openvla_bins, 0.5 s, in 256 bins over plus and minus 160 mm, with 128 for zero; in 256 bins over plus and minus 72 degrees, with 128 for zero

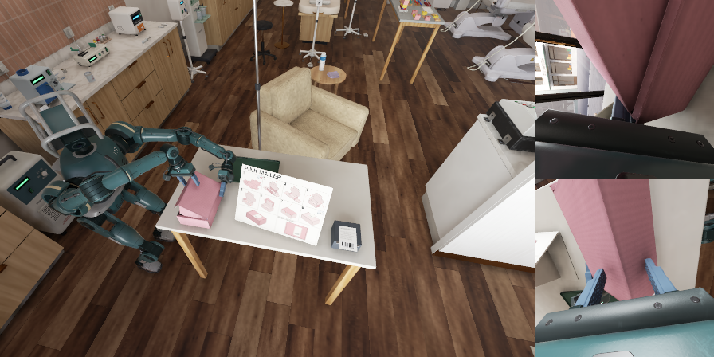R -380 23 1201, 23 67 70, -95 1 30, 64. L -243 84 1274, -17 97 -20, 11 22 97, 0. Base. Camera 1929, 0 -64 -76

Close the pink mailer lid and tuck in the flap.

132 143 144 126 134 123 146 128 128 128 128 128 128 1 128 128 128
